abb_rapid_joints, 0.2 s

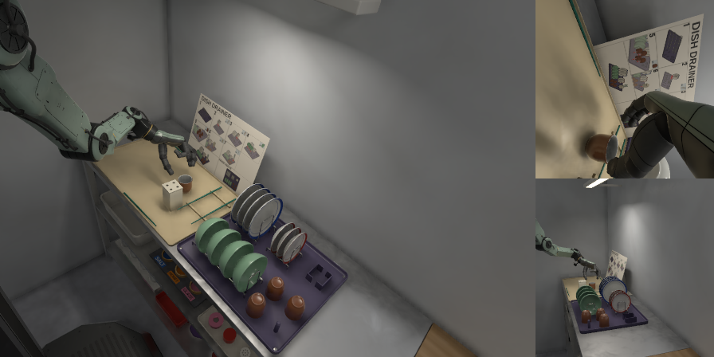R joints -49 27 50 -55 -79 44, 569 286 904, 6 -65 -76, 100 7 1, 75, tips 19 9 149, 31 103 150, 8 103 150, -13 48 79. Torso joints 832. Base. Camera 60 -622 1729, 59 51 -63, 74 -65 16
MoveAbsJ [-49.2,27.3,49.7,-54.6,-78.9,43.5], vmax, fine, tool0;
g_MoveTo 75.1;
Set_thumb [19.3,9.0,148.9];
Set_index [30.6,103.1,150.0];
Set_middle [8.4,103.2,149.8];
Set_ring [-13.4,48.5,79.3];
Set_torso [832.0];
Set_base [0.0,0.0,0.0];

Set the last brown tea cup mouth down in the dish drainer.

MoveAbsJ [-49.8,28.2,46.0,-55.4,-77.8,45.0], vmax, fine, tool0;
Set_thumb [19.1,9.4,148.9];
Set_index [30.7,103.3,150.0];
Set_middle [8.3,103.4,149.8];
Set_ring [-12.9,48.3,79.4];
